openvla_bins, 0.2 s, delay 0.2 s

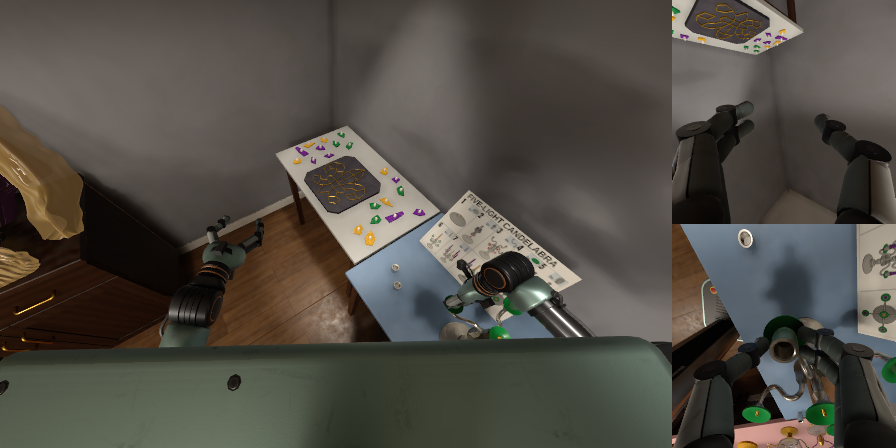R 361 233 669, 0 56 83, 95 -26 18, 31, tips 0 -25 146, 12 23 146, -12 23 146. L -252 -2 602, 6 -68 73, -98 -18 -9, 68, tips 0 43 146, 12 -41 147, -12 -42 147. Base. Camera 1683, 0 -54 -84

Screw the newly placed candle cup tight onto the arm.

128 128 128 127 85 64 65 128 128 128 128 128 128 128 128 128 128 128 128 128 128 128 137 128 128 128 128 128 128 128 128 128 128 128 128
